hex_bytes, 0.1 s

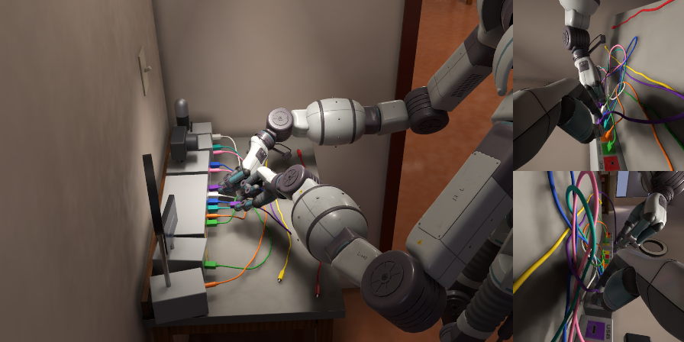R -136 1043 1430, -84 53 -9, 3 -13 -99, 0, tips 22 45 154, 24 72 155, 8 54 93. L -77 997 1293, -75 66 8, 3 15 -99, 3, tips 18 -42 153, 25 -75 155, 9 -56 79. Base. Camera 1084, -2 57 82, 100 4 0

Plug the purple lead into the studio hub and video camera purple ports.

7ED7FB81E800800800FFF800800800800800800800800800800800800800800800FFF800800800800800800800800800800800800
